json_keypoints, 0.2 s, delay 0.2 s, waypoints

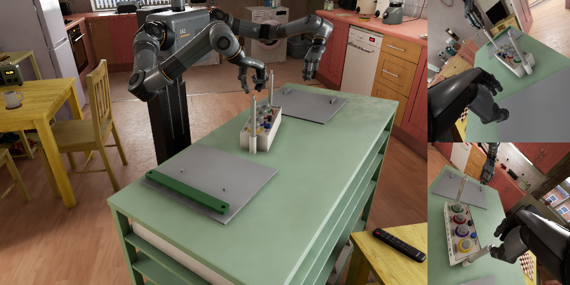R 587 -199 1133, 3 6 -100, 50 86 7, 24, tips 17 26 124, 25 67 125, 6 67 124, -13 40 67. L 595 265 1050, 0 0 -100, -17 98 0, 43, tips 16 -17 124, 26 -76 125, 6 -76 124, -13 -40 66. Base. Camera 1159 -1085 1512, -57 66 -49, 77 63 -5
{"right": {"points": [583.4, -206.2, 1252.6, 575.9, -218.1, 1131.4, 598.0, -179.9, 1134.3], "thumb": [16.7, 26.2, 123.5], "index": [25.3, 66.8, 124.6], "middle": [5.6, 67.0, 124.2], "ring": [-13.1, 40.4, 66.6]}, "left": {"points": [594.9, 265.3, 1170.4, 589.3, 296.1, 1050.4, 600.2, 234.3, 1050.4], "thumb": [16.2, -16.8, 123.7], "index": [26.2, -76.1, 124.9], "middle": [5.6, -76.1, 124.4], "ring": [-13.1, -39.9, 66.4]}, "base": [0.0, 0.0, 0.000]}

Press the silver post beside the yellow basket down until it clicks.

{"right": {"points": [572.8, -210.9, 1262.1, 579.4, -196.6, 1141.1, 598.8, -159.3, 1154.6], "thumb": [16.9, 26.9, 123.8], "index": [25.0, 67.1, 124.6], "middle": [5.6, 67.0, 124.3], "ring": [-13.2, 40.5, 66.6]}, "left": {"points": [594.8, 265.3, 1169.9, 589.0, 296.2, 1049.8, 600.0, 234.1, 1049.9], "thumb": [16.3, -16.9, 123.7], "index": [26.5, -76.1, 124.9], "ring": [-13.3, -40.1, 65.7]}}
